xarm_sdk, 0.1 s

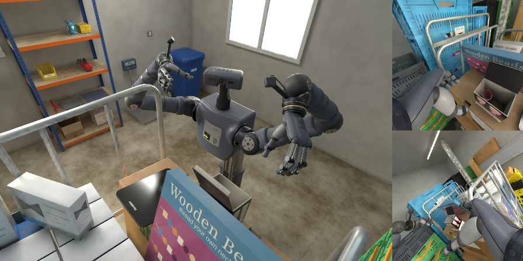R 328 9 1713, -11 98 -18, 97 15 20, 96, tips 15 -12 123, 21 106 124, 4 106 125, -13 107 122, -28 104 102. L 382 463 1653, 51 -12 -85, -46 -87 -15, 60, tips 15 -9 125, 21 -84 126, 4 -85 125, -12 -85 122, -27 -83 111. Camera 820 633 2071, -54 -58 -60, -74 67 1
right.set_servo_cartesian([327.7, 8.7, 1713.0, 131.0, -74.4, 146.7])
right.set_gripper_position(850)
right.move_thumb(14.9, -12.0, 123.1)
right.move_index(21.1, 105.6, 124.2)
right.move_middle(3.9, 106.3, 125.3)
right.move_ring(-12.6, 106.7, 121.6)
right.move_little(-28.2, 104.4, 102.2)
left.set_servo_cartesian([381.8, 463.2, 1653.1, -169.7, -30.0, -32.9])
left.set_gripper_position(531)
left.move_thumb(15.1, -9.5, 124.5)
left.move_index(21.0, -84.3, 125.6)
left.move_middle(4.1, -84.6, 125.4)
left.move_ring(-12.5, -85.2, 121.6)
left.move_little(-26.7, -83.2, 110.8)

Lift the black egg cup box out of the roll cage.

right.set_servo_cartesian([324.2, 19.0, 1720.6, 129.6, -71.9, 145.6])
left.set_servo_cartesian([401.7, 470.8, 1640.5, -172.1, -34.0, -23.7])
left.set_gripper_position(530)
left.move_thumb(15.3, -9.1, 124.5)
left.move_middle(4.1, -83.6, 125.4)
left.move_ring(-12.5, -85.0, 121.6)
left.move_little(-27.2, -86.6, 109.0)
